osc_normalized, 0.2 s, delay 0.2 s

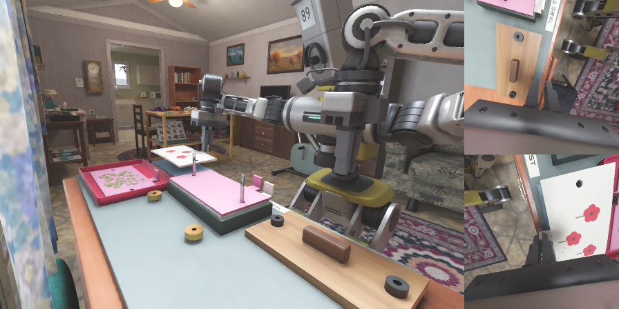R 340 -266 84, 12 0 -99, 99 0 12, 4. L 355 212 144, 0 0 -100, -100 -1 0, 12. Base. Camera 745 400 255, -59 -77 -24, -79 61 2

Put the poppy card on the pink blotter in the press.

[0.032, 0.198, 0.139, 0.000, 0.000, 0.000, 1.00, 0.000, 0.000, 0.000, 0.000, 0.000, 0.000, 0.78, 0.000, 0.000, 0.000]
